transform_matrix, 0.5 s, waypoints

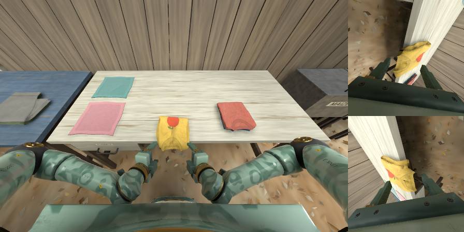R 331 -73 843, 74 26 -63, -65 1 -76, 80. L 332 88 848, 75 -26 -61, 64 2 77, 80. Base. Head 0 52. Camera 137 0 1379, 61 0 -79, 0 -100 0
right matrix: 0.190 -0.651 0.735 0.331 -0.965 0.012 0.261 -0.073 -0.179 -0.759 -0.626 0.843; gripper: 0.080
left matrix: 0.189 0.636 0.748 0.332 0.965 0.020 -0.261 0.088 -0.181 0.771 -0.610 0.848; gripper: 0.080
base: 0.000 0.000 0.000
head: -0.001 0.909

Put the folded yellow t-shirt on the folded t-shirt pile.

right matrix: 0.229 -0.429 0.874 0.330 -0.966 0.013 0.259 -0.069 -0.122 -0.903 -0.411 0.810
left matrix: 0.227 0.415 0.881 0.330 0.966 0.021 -0.259 0.083 -0.126 0.909 -0.396 0.816
